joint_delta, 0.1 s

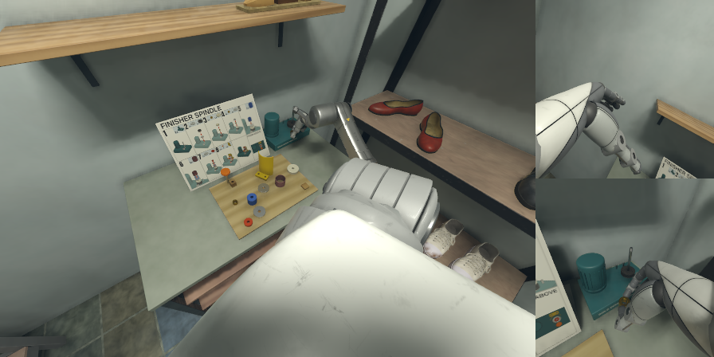R joints -12 42 45 96 -141 69 -134, 444 -708 134, 44 18 -88, 35 -94 -2, 7, tips 17 34 122, 19 67 124, 7 48 69, -11 46 61. L joints 58 50 0 140 -128 96 -72, 505 106 562, 48 -77 -43, -88 -42 -23, 104, tips 9 10 133, 25 -112 135, 6 -113 135, -11 -113 131. Torso joints 820. Base. Head -53 50. Camera 100 -63 674, 38 -51 -77, -80 -60 0

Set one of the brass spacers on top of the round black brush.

R552539498417487493490493t500506499i501494498m500501499r500500500 L500500501500501500500500 B500500500
